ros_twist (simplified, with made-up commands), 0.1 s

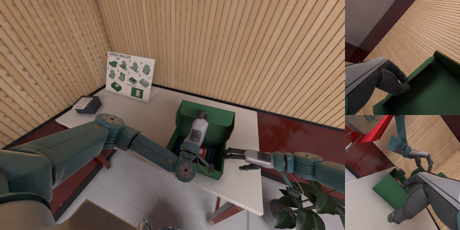R 472 -122 845, 7 50 -87, 0 87 50, 80, tips 15 -1 124, 21 94 125, 4 95 125. L 532 44 989, 94 0 -33, -33 0 -94, 10, tips 15 -36 125, 20 -59 126, 7 -63 127. Base. Head 22 44. Camera 144 31 1363, 67 26 -69, 37 -93 0

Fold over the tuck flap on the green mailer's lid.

right_twist: {linear: {x: 0.000, y: 0.000, z: 0.000}, angular: {x: 0.00, y: 0.00, z: 0.00}}
right_gripper: {position: 0.065}
right_thumb: {thumb_x: 0.000, thumb_y: 0.000, thumb_z: 0.000}
right_index: {index_x: 0.000, index_y: 0.000, index_z: 0.000}
right_middle: {middle_x: 0.000, middle_y: 0.000, middle_z: 0.000}
left_twist: {linear: {x: 0.015, y: 0.001, z: -0.035}, angular: {x: 0.00, y: 0.00, z: 0.00}}
left_gripper: {position: 0.021}
left_thumb: {thumb_x: -0.010, thumb_y: 0.006, thumb_z: -0.001}
left_index: {index_x: 0.001, index_y: -0.016, index_z: -0.002}
left_middle: {middle_x: 0.000, middle_y: 0.000, middle_z: 0.000}
cmd_vel: {linear: {x: 0.000, y: 0.000}, angular: {z: 0.00}}
head: {pan: 0.00, tilt: 0.00}
